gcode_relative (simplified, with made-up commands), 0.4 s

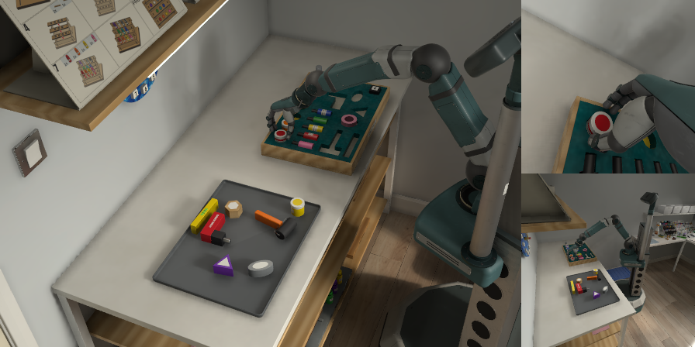R 653 228 75, -2 16 -99, 99 11 0, 49, tips 15 15 124, 21 79 125, 4 79 125. Base. Camera -615 1258 1338, 60 -45 -66, -63 -77 -6

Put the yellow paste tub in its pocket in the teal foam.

G91 G1 X-52.2 Y31.5 Z23.9 A-2.0 B-0.1 C7.4 S54.3
M100 (thumb) -0.2 -2.3 0.0
M100 (index) 0.0 1.4 0.0
M100 (middle) 0.0 0.9 0.0
